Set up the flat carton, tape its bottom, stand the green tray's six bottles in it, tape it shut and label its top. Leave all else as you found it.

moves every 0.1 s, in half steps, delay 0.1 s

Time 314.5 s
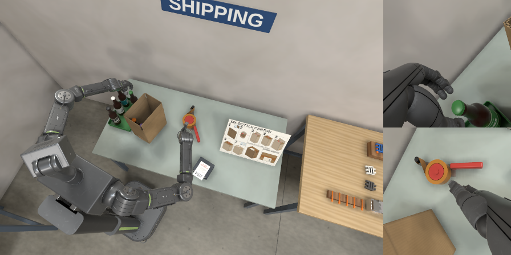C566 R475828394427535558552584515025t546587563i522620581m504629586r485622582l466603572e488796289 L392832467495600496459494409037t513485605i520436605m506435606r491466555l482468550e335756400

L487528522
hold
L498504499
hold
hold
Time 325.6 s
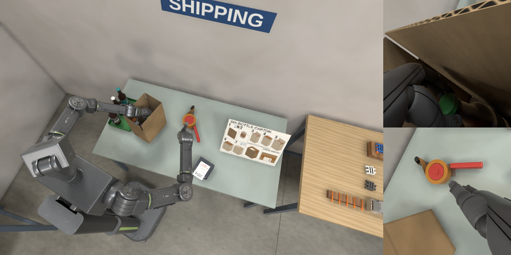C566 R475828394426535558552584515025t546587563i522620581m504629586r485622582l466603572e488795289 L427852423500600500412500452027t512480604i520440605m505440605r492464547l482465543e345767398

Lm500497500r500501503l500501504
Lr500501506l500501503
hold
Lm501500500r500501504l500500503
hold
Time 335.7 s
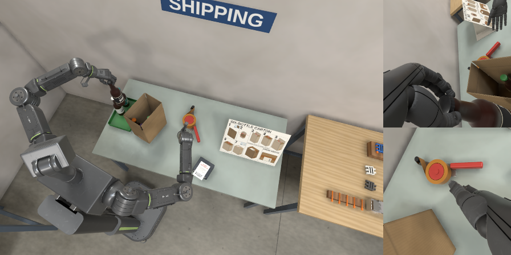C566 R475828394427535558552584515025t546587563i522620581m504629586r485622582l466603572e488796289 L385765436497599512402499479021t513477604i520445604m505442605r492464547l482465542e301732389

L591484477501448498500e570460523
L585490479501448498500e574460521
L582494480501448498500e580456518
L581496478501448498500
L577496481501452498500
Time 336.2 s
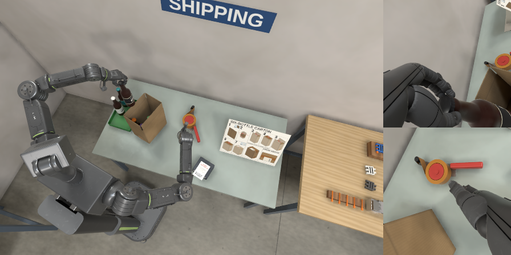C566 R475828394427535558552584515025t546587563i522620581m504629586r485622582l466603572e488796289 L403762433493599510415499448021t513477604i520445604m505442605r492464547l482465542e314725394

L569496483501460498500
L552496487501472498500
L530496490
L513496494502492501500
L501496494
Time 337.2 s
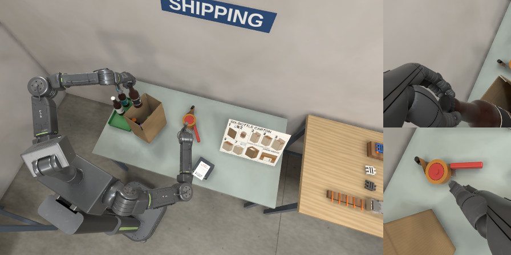C566 R475828394427535558552584515025t546587563i522620581m504629586r485622582l466603572e488796288 L415762430491599508431500427021t513477604i520445604m505442605r492464547l482465542e328719396

hold
hold
hold
L496496495
hold
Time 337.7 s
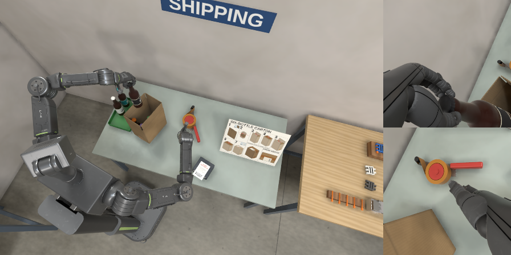C566 R475828394427535558552584515025t546587563i522620581m504629586r485622582l466603572e488796288 L415762430491599509431500427021t513477604i520445604m505442605r492464547l482465542e328720396

hold
hold
L499514495
L501538494
L501574494
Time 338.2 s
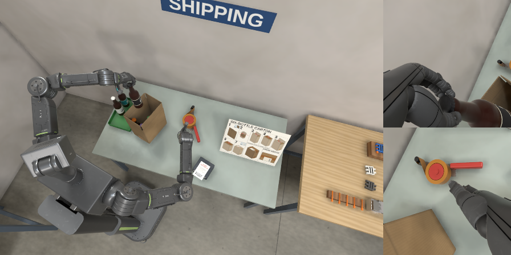C566 R475828394427535558552584515025t546587563i522620581m504629586r485622582l466603572e488796288 L415763430492599509431500427021t513477604i520445604m505442605r492464547l482465542e328720396

L502602492t500478492e511538513
L499618495
L495624497
L490624501
L487622502
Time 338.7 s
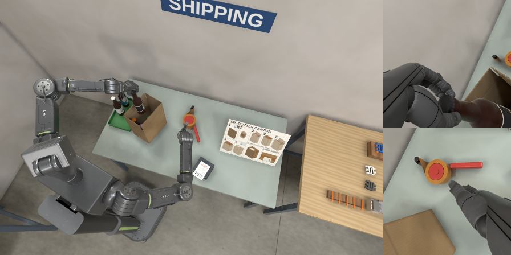C566 R475828394427535558552584515025t546587563i522620581m504629586r485622582l466603572e488796289 L416784430491599509432500427021t512477604i520445604m505442605r492464547l482465542e328727398

L487622502e510556511
L491620499500500500500e515556509
L495622497e523560509
L498620496e525564508
L498622496e527564505
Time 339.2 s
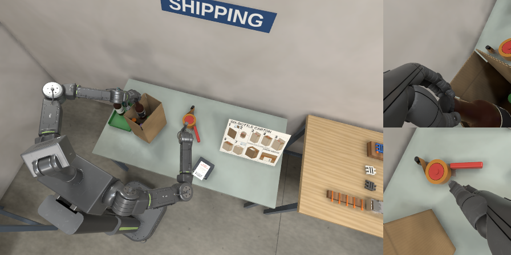C566 R475828394427535558552584515025t546587563i522620581m504629586r485622582l466603572e488796288 L414808431491599508432500427021t512477604i520445604m505442605r492464547l482465542e330738400

L499622495i499508498m500515493e528568503
L498622496e528568500
L498620496e532574498
L499616495e529574494
L499612495e535570493
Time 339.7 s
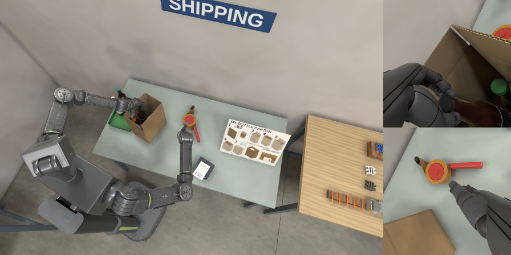C566 R475828394427535558552584515025t546587563i522620581m504629586r485622582l466603572e488796288 L414830431491599508432500427021t512477604i520445605m506442605r492464547l482465542e335751401

L500592496t502477491
L499572497
L496550500
L493536503
L491524504
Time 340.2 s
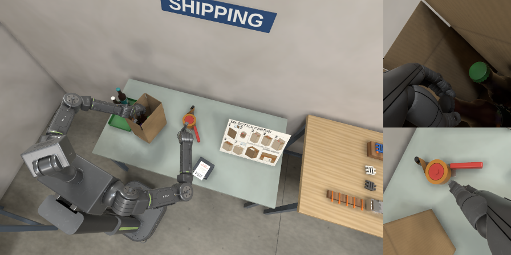C566 R475828394427535558552584515025t546587563i522620581m504629586r485622582l466603572e488796288 L414848431491599508432500427021t512477604i520445605m506442605r492464547l482465542e339762399

L491514504
L493504503t503477491
hold
hold
hold
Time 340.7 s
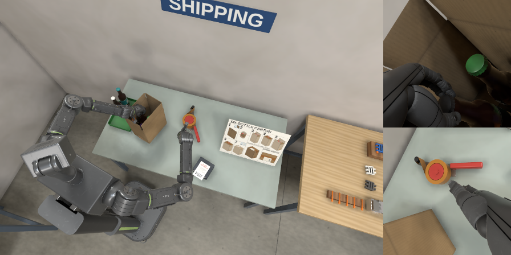C566 R475828394427535558552584515025t546587563i522620581m504629586r485622582l466603572e488796288 L413852432491599509431500427021t512477604i520445605m506442605r492464547l482465542e340764399

L497500498t502483494i498506498m499512495
Lt501494499i499502500m500504499
Lt500501500i500499500m500499500
hold
Lt500501500i500498500m500498500
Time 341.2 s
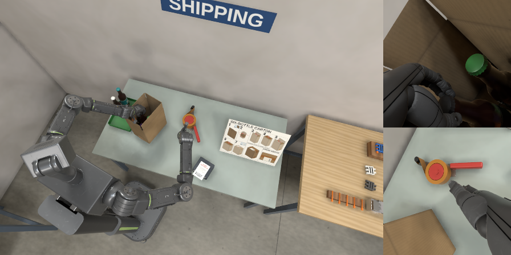C566 R475828394427535558552584515025t546587563i522620581m504629586r485622582l466603572e488795288 L413852432491599509431500427024t513478604i520444605m506440606r492464547l482465542e340764399

Lt500502500i500498500m500498500
Lt500506500i500494500m500495500r500501501l500501501
Lt500506500i500493500l501502502
Lm500498499r500500504l500501503
Li500498500r500501503l501502504
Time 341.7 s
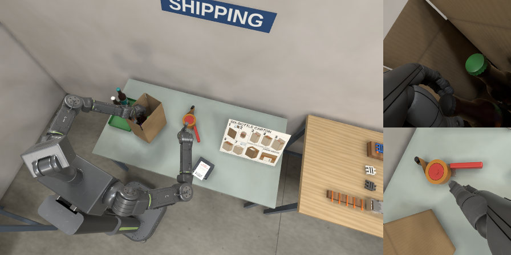C566 R475828394426535558552584515025t546587563i522620581m504629586r485622582l466603572e488796289 L413852432491599509431500427036t513484604i520437605m506435606r492465548l482466544e340764399

Lr500501506l500501505
Lm499500500
Lr500500504
Ll501500501
L498496499r500500501
L498488499
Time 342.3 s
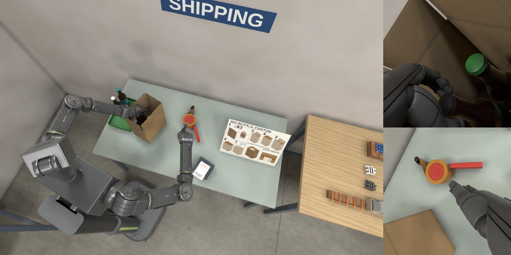C566 R475828394426535558552584515025t546587563i522620581m504629586r485622582l466603572e488796289 L413852432491599509431500427037t513485604i520436605m505436605r492466555l482467549e340764399

L498474499l500500501
L499452497
L500430496
L503402495e482440510
L507380492e482426510
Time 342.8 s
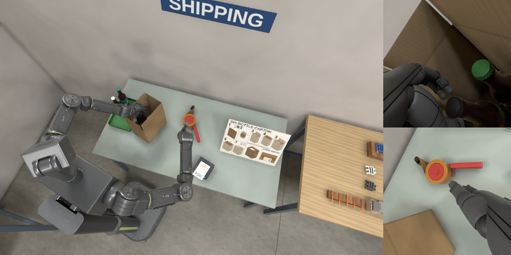C566 R475828394426535558552584515025t546587563i522620581m504629586r485622582l466603572e488796289 L413848432491599509431500427037t513485604i520436605m505436605r492466555l482468550e338761399

L508364491e483418509
L509360489e482418506
Re501500503 L508374491e485428502
L503396495e488442500
L490426513497502498500
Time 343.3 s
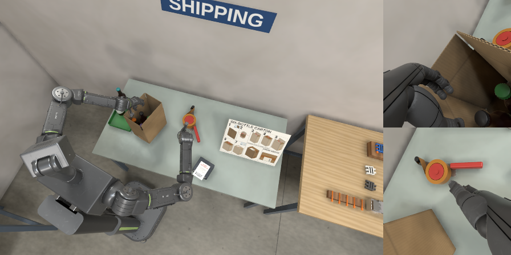C566 R475828394426535558552584515025t546587563i522620581m504629586r485622582l466603572e488795289 L415823431491599509432501427037t513485604i520436605m505436605r492466555l482467550e334747401

L470454534494504494500
L446476559490508489500
L425492578487510483500
L414512581485512479500
L408534571486512477500e438522486
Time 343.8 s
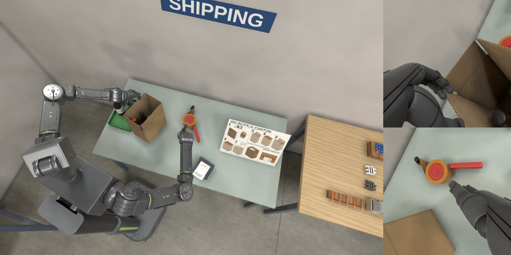C566 R476828394426535558552584515025t546587563i522620581m504629586r485622582l466603572e488795289 L409813437496600505429500429037t513485604i520436605m505436605r492466555l482467550e326742400

L404558559490512478500e444534485
L398576549497508477500e444542480
L389584545505504480500
L381584543509500485500
L376578542513496489500
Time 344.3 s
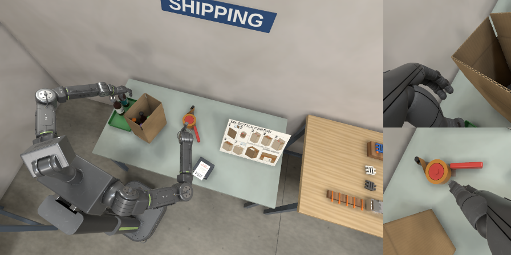C566 R475828394427535558552584515025t546587563i522620581m504629586r485622582l466603572e488795289 L392824449510599498425506435037t513485604i520436605m505436605r492466555l482467550e314749396

L375568544516494496500
L376556547517492499500
L381548547517492503500
L395536542514494504500
L417526534511496504500
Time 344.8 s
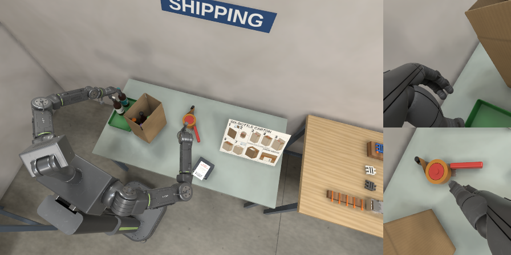C566 R475828394427535558552584515025t546587563i522620581m504629586r485622582l466603572e488795289 L371836457515599506427515433037t513485604i520436605m505436605r492466555l482467550e304760390

L445514521508496502500
L470506510
hold
hold
hold
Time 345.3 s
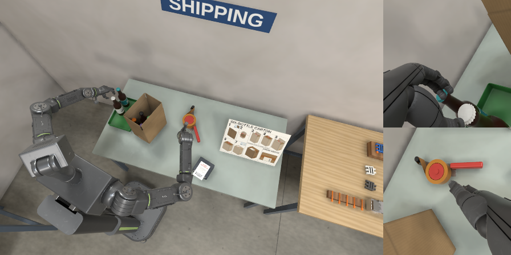C566 R475828394427535558552584515025t546587563i522620581m504629586r485622582l466603572e488795289 L358841463513598512429517432037t513485604i520436605m505436605r492466555l482467550e301765387

hold
hold
hold
L502498497
L505498496
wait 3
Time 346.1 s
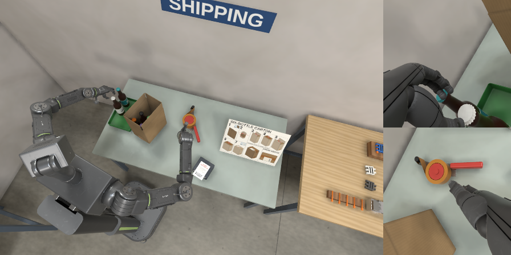C566 R475828394427535558552584515025t546587563i522620581m504629586r485622582l466603572e488795289 L358841463513598512429517432037t513485604i520436605m505436605r492466555l482467550e301764387

hold
L501504498t500503500i500498500m500497500
L502514497t500505500i500496500m500496500
L502528497
L500538496
L499544495
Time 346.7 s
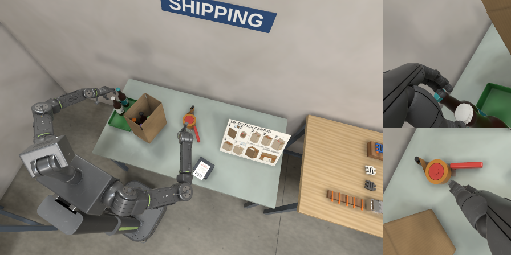C566 R475828394427535558552584515025t546587563i522620581m504629586r485622582l466603572e488795289 L358843463513598512429517432045t513489604i520432605m505432605r492466555l482467550e302766388

L500546496
L500538496
L500530496e515524502
L499518497
hold
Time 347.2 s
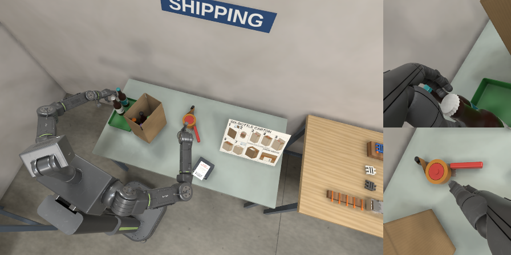C566 R475828394427535558552584515025t546587563i522620581m504629586r485622582l466603572e488795289 L358850462513598512429517432046t513490604i520432605m505432605r492466555l482467550e305772387

L499502497
hold
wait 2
Lt500496500i500503500m500502500
Lt500491500i500509500m500508500
Lt500488500i500512500m500512500
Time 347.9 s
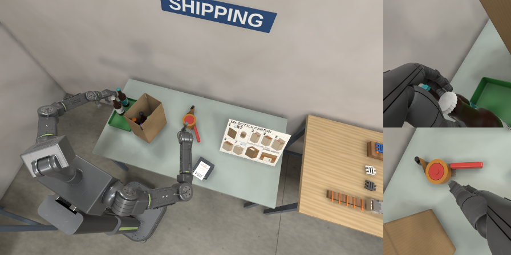C566 R475828394427535558552584515025t546587563i522620581m504629586r485622582l466603572e488795289 L358852462513598512429518432043t513488604i520433605m505433605r492466555l482467550e306773387

Lt500489500i500511500m500512500
Lt500497500i499501500m500501500
Lt501492498i499503499m500501499r500500498l500500498
Lt502482494i498507497m500506496
Lt502478492i498511496m500510495r500500497l501500498
Lt502481493l501499498
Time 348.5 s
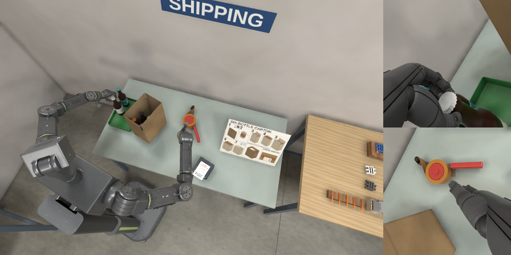C566 R475828394427535558552584515025t546587563i522620581m504629586r485622582l466603572e488795289 L358852462513598512429517432022t513477604i520442605m505442604r492466554l482467549e306773387

Lt502478492i499515496m500513496r500500498
Lr500500498l500500498
Lm500512496r500500498l500500498
hold
Li497512497r500500498l500500498
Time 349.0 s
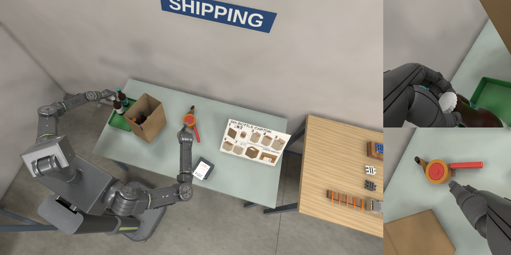C566 R475828394427535558552584515025t546587563i522620581m504629586r485622582l466603572e488795289 L358852462513598512429517432021t513477604i521443605m505443605r492466550l482467545e306773387

hold
L502494497
L502486497i498513496r500499498l500499499
L502472497
L501446498
L501418498
L500384496
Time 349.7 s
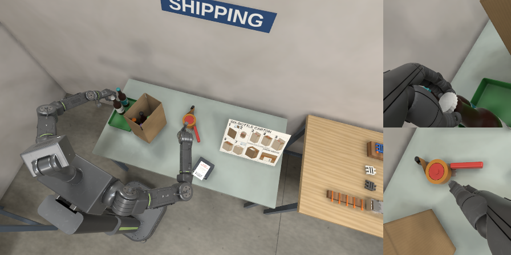C566 R475828394427535558552584515025t546587563i522620581m504629586r485622582l466603572e488795289 L358850463513598512429517432022t513477604i521443605m505443605r492465548l482466543e305771387

L499360495r499499499l500499499
L499344495e460412497
L501340494e461418488
L507338492e466430487
L512338491e474440489
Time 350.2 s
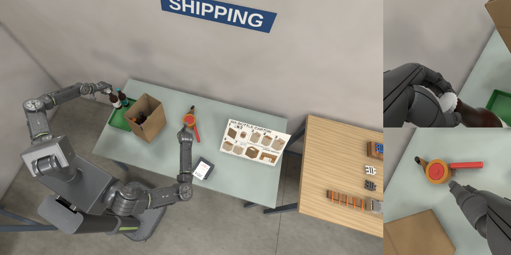C566 R475828394427535558552584515025t546587563i522620581m504629586r485622582l466603572e488795289 L358829463513598512429518432022t513477604i521443605m505443605r491464547l482465543e297755387

L524340491
L535342488
L550346486
L561350483500502500500
L575358480
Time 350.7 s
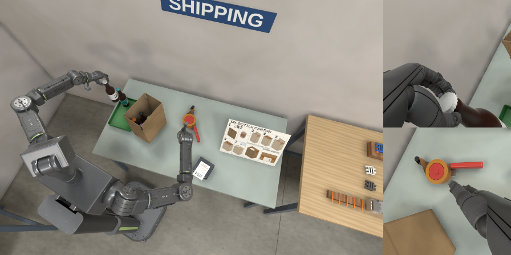C566 R475828394427535558552584515025t546587563i522620581m504629586r485622582l466603572e489795289 L363797462513598512429517432022t513477604i521443605m505443605r491464547l482465542e293745385

L587366475500504500500e542458527
L598376473500506500500e553456532
L609386470500508500500e562450533
L618400466500512500500
L627414460501514498500
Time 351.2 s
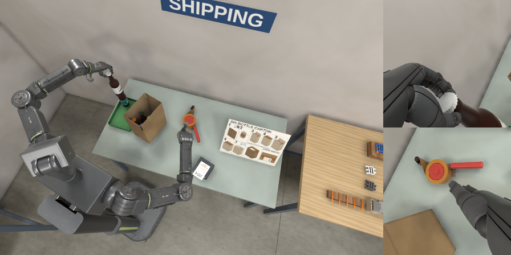C566 R475828394427535558552584515025t546587563i522620581m504629586r485622582l466603572e488795289 L377775459513599511427517433022t513477604i521443605m505443605r491464547l482465542e300738389

L633434454501518498500
L637452447503520499500
L639470439500522500500e588478528
L638484429500522500500e591478524
L633492419500522500500e588482520
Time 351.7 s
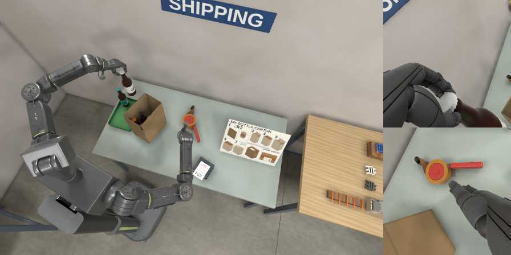C566 R475828394427535558552584515025t546587563i522620581m504629586r485622582l466603572e488795289 L404762451514599510420517443022t513477604i521443605m505443605r491464547l482465542e315731395

L625496412501520498500e584482516
L606496417501514498500
L582496430
L550496451
hold
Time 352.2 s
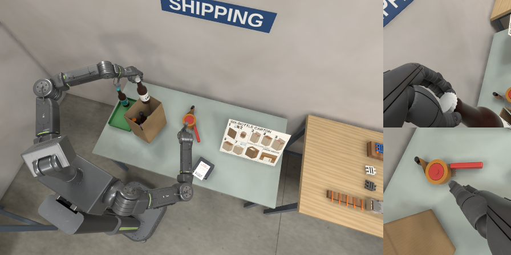C566 R475828394427535558552584515025t546587563i522620581m504629586r485622582l466603572e488795288 L426761438515599508414517452022t513477604i521444605m505443605r491464547l482465542e329728398

hold
hold
hold
hold
hold
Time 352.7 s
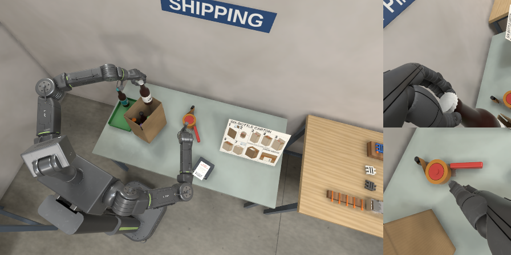C566 R475828394427535558552584515025t546587563i522620581m504629586r485622582l466603572e488795288 L431762434515598508414517452021t513477604i521444605m505443605r491464547l482465542e331727399

hold
L496494495
hold
hold
hold
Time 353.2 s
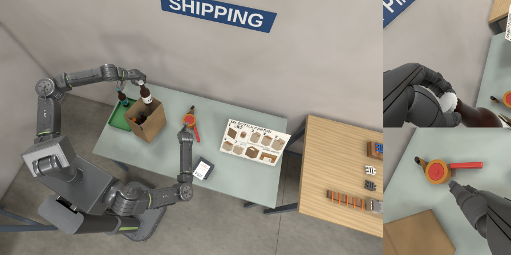C566 R475828394426535558552584515025t546587563i522620581m504629586r485622582l466603572e488795288 L430762434515598508414517452021t513477604i521444605m505443605r491464547l482465542e331727398

hold
hold
L500514496
L502538497
L504572500
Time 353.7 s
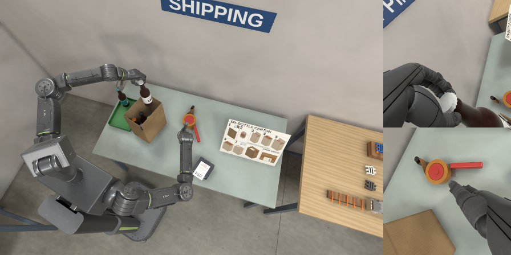C566 R475828394426535558552584515025t546587563i522620581m504629586r485622582l466603572e488795288 L430762434515598508414517452021t513477604i521444605m505443605r491464547l482465542e331727399

L508596502t503477491e511542509
L512612503e522546511
L516618500e523548509
L519616500e530552509
L520614498e531554507
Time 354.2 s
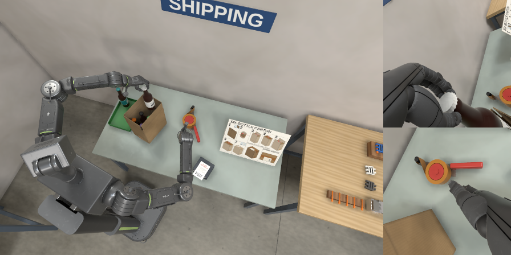C566 R475828394427535558552584515025t546587563i522620581m504629586r485622582l466603572e488795288 L432777435515598508414517452021t513477604i521444605m505443605r491464547l482465542e333735400

L517614499e532556505
L513614498e532556505
L508616495
L502616497
L500614496
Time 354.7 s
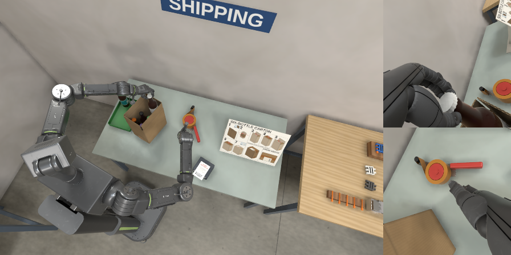C566 R475828394427535558552584515025t546587563i522620581m504629586r485622582l466603572e489796288 L436802435515599508414517452021t513477604i521444605m505443605r491464547l482465542e338745401

L498614496
L496616495
L497616493e532570489
L499616495e534568486
L499612495e536566482
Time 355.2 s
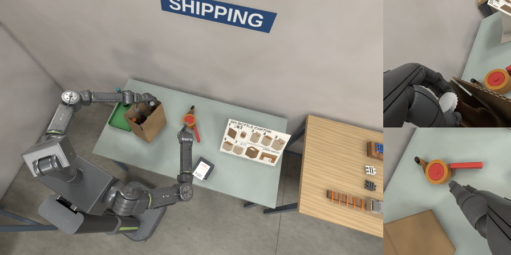C566 R475828394427535558552584515025t546587563i522620581m504629586r485622582l466603572e489796288 L436825435515599508414517452021t513477604i521444605m505443605r491464547l482465542e342758400

L498602496
L498588496
L498570496
L498552496
L499536495
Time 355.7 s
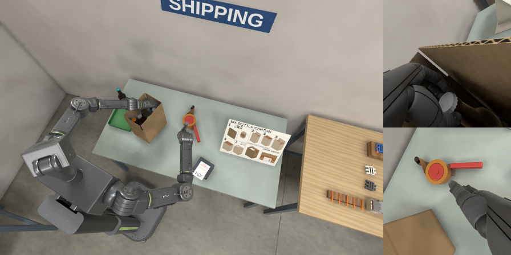C566 R475828394427535558552584515025t546587563i522620581m504629586r485622582l466603572e488795288 L436845435515599508414517452021t513477604i521444605m505443605r491464547l482465542e348770397

L499522495
hold
L499502495
hold
hold
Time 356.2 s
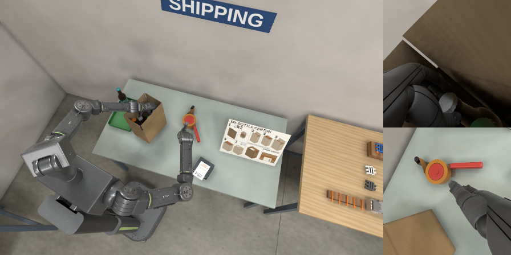C566 R475828394427535558552584515025t546587563i522620581m504629586r485622582l466603572e488795288 L436851435515598508414517452021t513477604i521444605m505443605r491464547l482465542e350773395

hold
L498498496t501488497i499507498m500505498
Lt500501500i500501500m500501500
Li500499500m500499500
Lt500501500i500498500m500498500
Lt500501500i500497500m500498500
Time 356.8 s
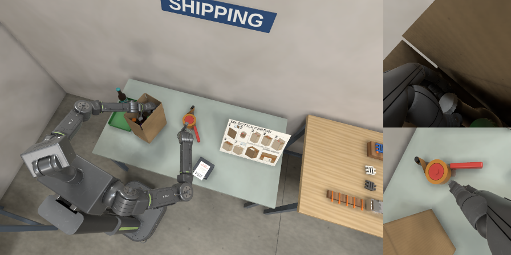C566 R475828394426535558552584515025t546587563i522620581m504629586r485622582l466603572e488795288 L436851435515598509414518452025t513480604i521443605m505442605r491464547l482465542e350773395

Lt500502500i500497500m500497500
Lt500506500i499494500m500494500r500500502l500501503
Li499496500m500493500r500501503
Lm500494500r500502506l501502505
Lm500499500r500500504l500501502
